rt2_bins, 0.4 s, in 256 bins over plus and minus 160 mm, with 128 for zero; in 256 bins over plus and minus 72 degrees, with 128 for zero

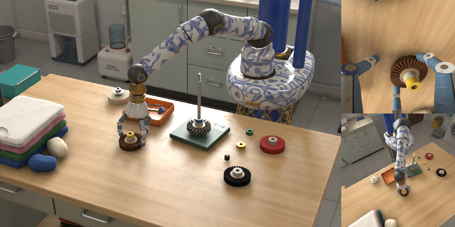R 601 -297 25, 10 -3 -99, 97 -21 10, 94, tips 0 -54 147, 50 24 147, -51 25 147. Base. Camera 2023 522 1105, -77 -37 -52, -42 91 -2

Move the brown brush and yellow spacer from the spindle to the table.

0 128 128 127 128 130 128 64 128 121 128 139 133 128 118 134 128 128 128 128
